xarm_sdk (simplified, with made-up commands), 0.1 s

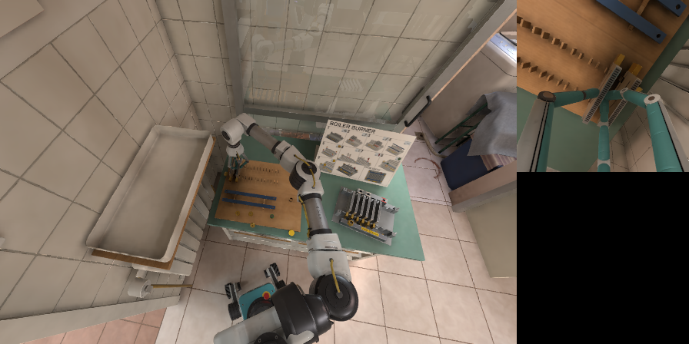R 732 -131 72, 0 0 -100, 52 86 0, 5, tips 0 -12 199, 5 5 197, -4 5 197. Base. Camera 162 -31 991, 47 -18 -87, -36 -93 0
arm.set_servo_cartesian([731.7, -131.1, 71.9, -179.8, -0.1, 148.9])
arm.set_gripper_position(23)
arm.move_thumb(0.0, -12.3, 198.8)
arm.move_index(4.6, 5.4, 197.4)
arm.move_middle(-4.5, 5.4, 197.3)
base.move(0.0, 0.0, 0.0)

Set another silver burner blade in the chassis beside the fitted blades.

arm.set_servo_cartesian([732.0, -131.6, 79.5, -179.9, -0.1, 148.9])
arm.set_gripper_position(0)
arm.move_thumb(0.0, -0.3, 194.8)
arm.move_index(-0.4, -3.6, 194.4)
arm.move_middle(-0.5, -3.6, 194.3)
base.move(0.1, -0.2, 0.0)
